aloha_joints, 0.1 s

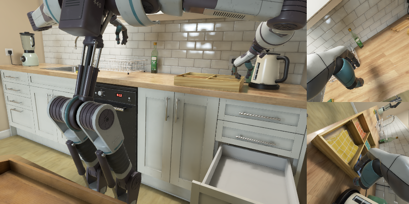R joints 79 75 -72 88 112 -50 -98, 718 -521 985, 50 -14 -85, 7 99 -12, 27, tips 21 34 153, 30 81 154, 6 81 154. L joints 83 74 -54 124 66 -80 47, 620 350 1183, 0 0 -100, -100 0 0, 45, tips 21 -25 153, 30 -91 155, 6 -90 154. Torso joints 522. Base. Camera -654 -606 1128, 86 45 -25, 47 -88 3
[1.455, 1.294, -0.937, 2.162, 1.144, -1.390, 0.821, 0.38, 0.021, -0.025, 0.153, 0.030, -0.091, 0.155, 0.006, -0.090, 0.154, 1.381, 1.309, -1.254, 1.542, 1.961, -0.865, -1.709, 0.22, 0.021, 0.034, 0.153, 0.030, 0.081, 0.154, 0.006, 0.081, 0.154, 0.522, 0.000, 0.000, 0.000]

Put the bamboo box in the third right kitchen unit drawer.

[1.455, 1.295, -0.937, 2.162, 1.145, -1.390, 0.821, 0.38, 0.021, -0.025, 0.153, 0.030, -0.091, 0.155, 0.006, -0.091, 0.154, 1.369, 1.293, -1.252, 1.515, 1.965, -0.859, -1.730, 0.23, 0.021, 0.034, 0.153, 0.030, 0.082, 0.154, 0.006, 0.082, 0.154, 0.522, 0.000, 0.000, 0.000]
